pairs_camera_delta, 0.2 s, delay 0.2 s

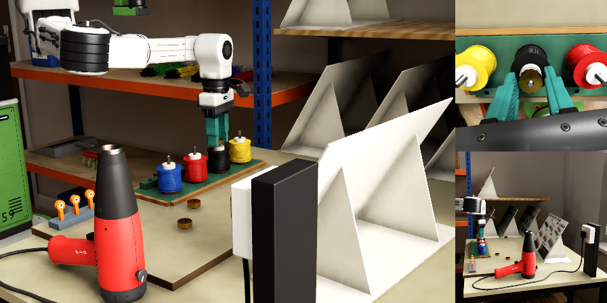R -24 -31 1438, 3 96 28, -48 26 -84, 36. Base. Camera 484, -3 -96 -28

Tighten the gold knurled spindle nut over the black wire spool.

position x=+0 y=+0 z=+0 rotation rx=-1.5 ry=-51.1 rz=-14.9 | base forward=+0 left=+0 turn_left=+0.0
